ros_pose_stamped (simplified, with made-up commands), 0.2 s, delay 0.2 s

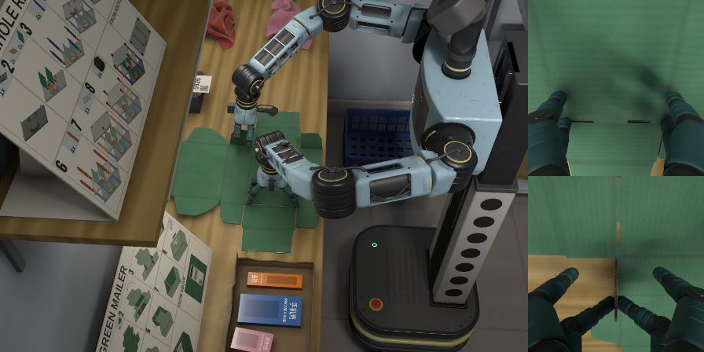R 586 -97 852, 11 1 -99, -1 100 1, 86, tips 19 -51 131, 19 51 131, -19 7 125, -19 -7 125. L 484 101 814, 0 0 -100, -100 0 0, 112, tips 19 66 131, 19 -66 131, -19 -66 132, -19 66 131. Base. Camera 372 1148 2235, 8 -62 -78, -100 -9 -3
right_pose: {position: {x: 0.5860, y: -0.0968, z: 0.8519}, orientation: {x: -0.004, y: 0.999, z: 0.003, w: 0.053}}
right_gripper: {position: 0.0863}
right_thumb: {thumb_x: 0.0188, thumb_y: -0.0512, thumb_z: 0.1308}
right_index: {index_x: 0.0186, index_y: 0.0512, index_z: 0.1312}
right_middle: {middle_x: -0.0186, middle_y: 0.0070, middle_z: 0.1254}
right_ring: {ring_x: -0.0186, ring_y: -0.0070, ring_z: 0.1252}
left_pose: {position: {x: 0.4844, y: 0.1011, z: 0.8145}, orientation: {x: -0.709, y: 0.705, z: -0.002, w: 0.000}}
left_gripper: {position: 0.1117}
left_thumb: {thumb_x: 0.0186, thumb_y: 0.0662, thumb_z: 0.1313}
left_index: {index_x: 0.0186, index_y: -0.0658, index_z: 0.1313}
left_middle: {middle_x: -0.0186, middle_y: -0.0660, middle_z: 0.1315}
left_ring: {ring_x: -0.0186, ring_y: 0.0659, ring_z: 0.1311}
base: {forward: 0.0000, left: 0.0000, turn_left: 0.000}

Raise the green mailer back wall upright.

right_pose: {position: {x: 0.5524, y: -0.0970, z: 0.8661}, orientation: {x: -0.004, y: 1.000, z: 0.003, w: 0.008}}
right_gripper: {position: 0.0865}
right_thumb: {thumb_x: 0.0188, thumb_y: -0.0513, thumb_z: 0.1307}
right_index: {index_x: 0.0186, index_y: 0.0512, index_z: 0.1314}
right_middle: {middle_x: -0.0186, middle_y: -0.0060, middle_z: 0.1179}
right_ring: {ring_x: -0.0186, ring_y: 0.0060, ring_z: 0.1177}
left_pose: {position: {x: 0.4841, y: 0.1015, z: 0.8046}, orientation: {x: -0.708, y: 0.706, z: 0.001, w: 0.000}}
left_gripper: {position: 0.1006}
left_thumb: {thumb_x: 0.0195, thumb_y: 0.0628, thumb_z: 0.1330}
left_index: {index_x: 0.0186, index_y: -0.0635, index_z: 0.1314}
left_middle: {middle_x: -0.0186, middle_y: -0.0607, middle_z: 0.1336}
left_ring: {ring_x: -0.0186, ring_y: 0.0599, ring_z: 0.1332}
